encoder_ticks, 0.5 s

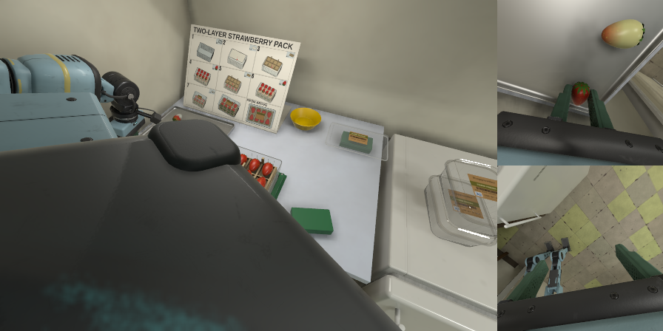R joints 9 109 14 132 105 -79 44, 331 -373 200, 0 0 -100, 0 -100 0, 110. L joints 91 117 -103 100 -94 71 -63, 116 691 28, -22 6 -97, -71 -69 12, 27. Torso joints 463. Base. Head 53 50. Camera 124 62 526, 39 52 -76, 80 -60 0
2145,3285,2202,3549,3245,1145,2554,110,3085,3381,874,3183,977,2856,1335,27,463,0,0,2048,2653,2612

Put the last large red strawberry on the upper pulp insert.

2147,3285,2203,3548,3246,1144,2553,110,3083,3443,1026,3238,1009,3000,1294,24,462,0,0,2048,2652,2612
